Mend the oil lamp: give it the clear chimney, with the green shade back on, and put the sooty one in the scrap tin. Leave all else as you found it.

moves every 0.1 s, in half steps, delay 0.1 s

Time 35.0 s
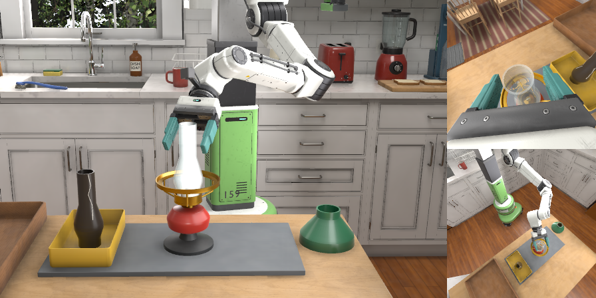C515 R478577544476558422405500530082e560553637

R521466548500496500500
R529464561500494500500e537510519
R545472567500490500500
R563488568500488500500
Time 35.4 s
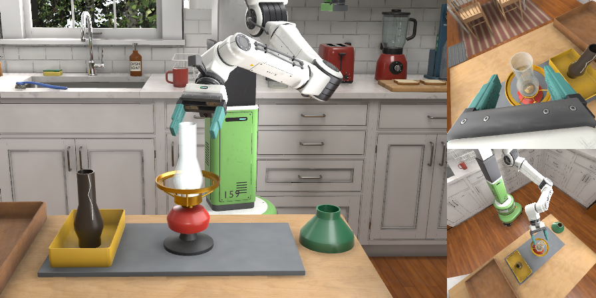C515 R484570556479558421403500526082e568555641

R579506565500486500500
R591520562500484500500
R598532557498482501500
R600538552497482499500
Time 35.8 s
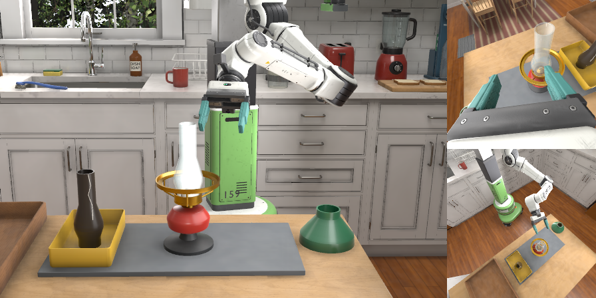C515 R502573569488557419401500515082e581561653

R601544545499482498500
R602546538500480500500e546542584
R601550534500480500500e540542590
R599554530498480501500e535536589
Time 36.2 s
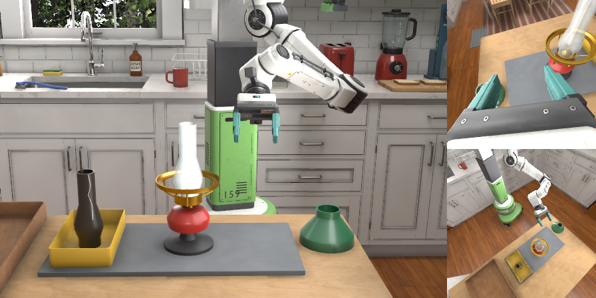C515 R523583577499556417400500502082e592570671

R601556525498482501500e532528586
R600558519500482500500e528524582
R599562511499484498500e522518573
R593564502499486498500e516514565
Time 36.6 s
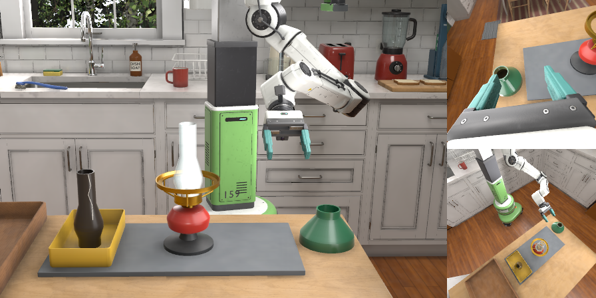C515 R544595581509555417401500489082e598575688

R582560492500488500500
R564552480500490500500
R539540478500494500500
R520524480
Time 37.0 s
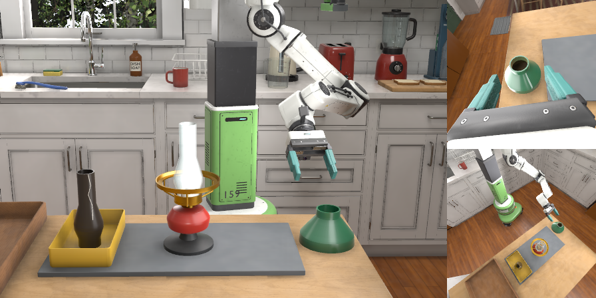C515 R557606578515555418402500482082e599577694

R506510489500498500500
hold
hold
hold
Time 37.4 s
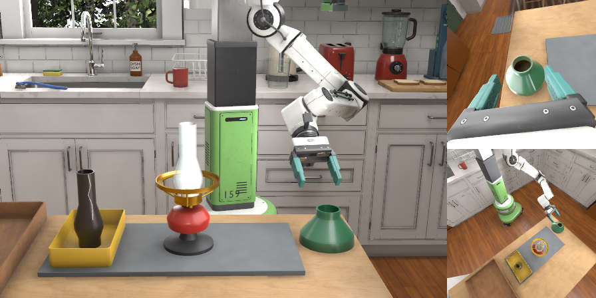C515 R558608577516555418402500481082e598577693

R502508486
R508520468
R511534447
R512542433500500500491
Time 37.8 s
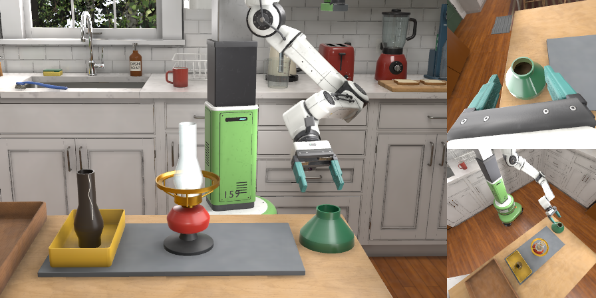C515 R560612570516555418402500481082e597577689

R510540439e478502455
R509532452
R507522466
R505514476
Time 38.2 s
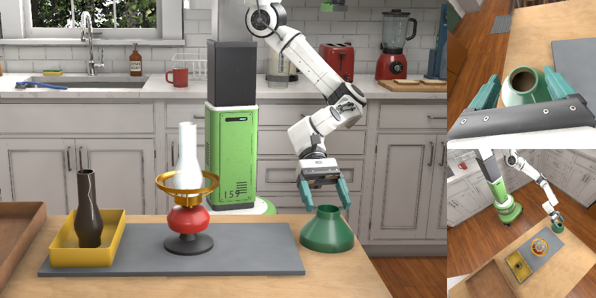C515 R562619560516555418402500481075e593576681

R501508488
R500502496
hold
R500498500500500500460
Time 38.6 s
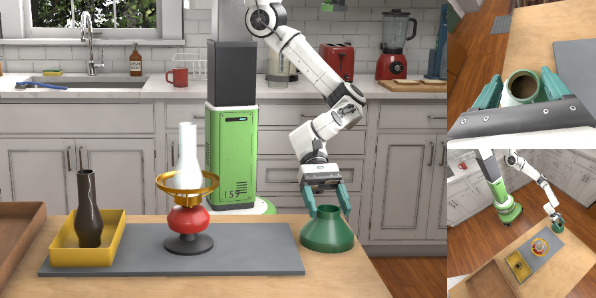C515 R562620558516555418402500481073e592576679

R498498501500500500460
R498500501500500500460
R500500500500500500460
R500500500500500500490
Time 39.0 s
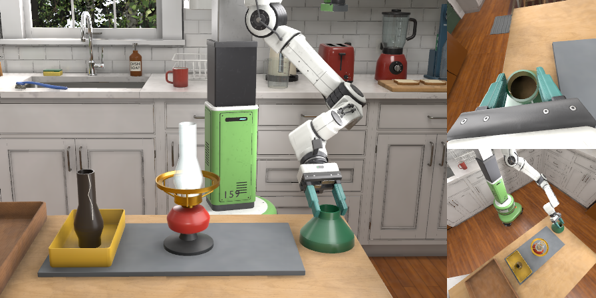C515 R562620558516555418402500481055e592576679

R500500500500500500490
R500500500500500500490
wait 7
R500482500500502500500
R498458501
R495424498500504500500
R486402498500508500500
R476390495500510500500e526452480
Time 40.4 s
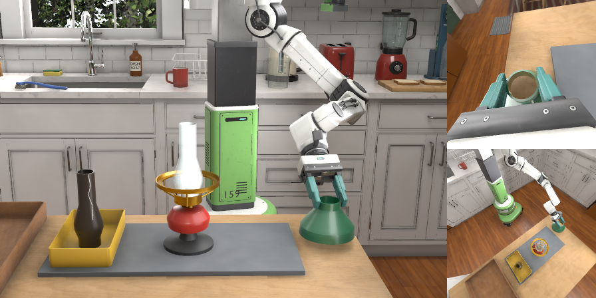C515 R561609558514555418401500484055e597569677

R465388496498510501500
R456390494498512501500
R448392492499512498500
R440398489499514498500
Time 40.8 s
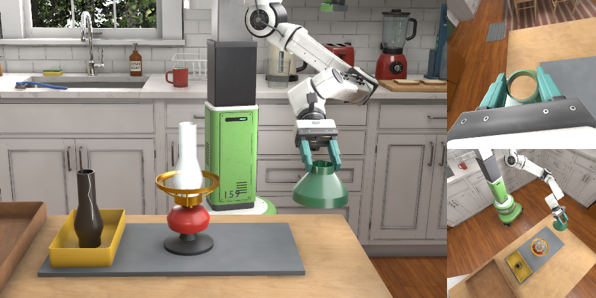C515 R554587557507555417400500492055e600558670

R432402489500514500500
R427406489500514500500
R421410489500516500500
R417416486498516501500
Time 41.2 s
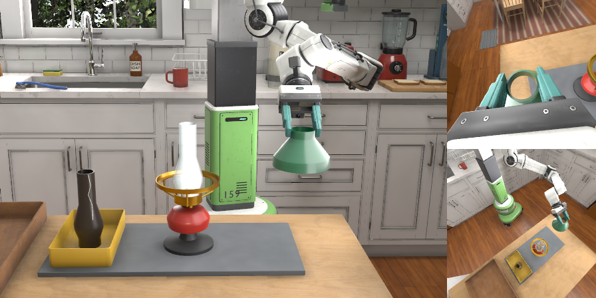C515 R539566554499555417400501502055e598546659

R413420486498516501500
R408424486500516500500
R404428486500514500500
R401434485498514501500
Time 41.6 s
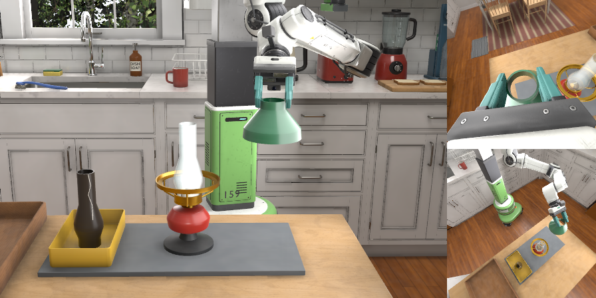C515 R521550552489555417401500513055e590536647

R397442485498514501500
R395450485500514500500
R391458485500512500500
R397474485500510500500
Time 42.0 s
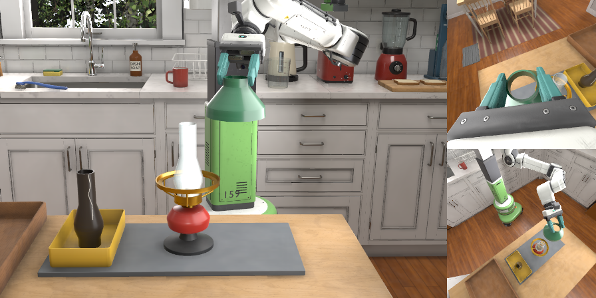C515 R499539548481555419403500523055e576528636

R406492485500510500500
R425516489
R445532494498504501500
R468536497498504501500
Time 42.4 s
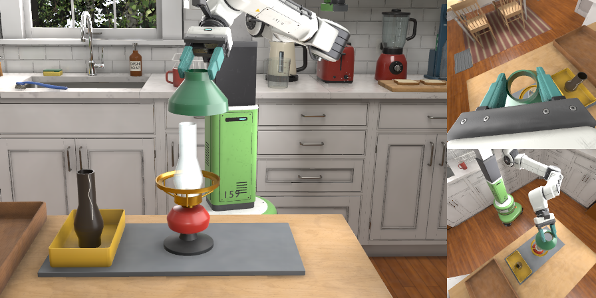C515 R481539545477555420404500528055e564527631

R487528499
R498516501
hold
hold
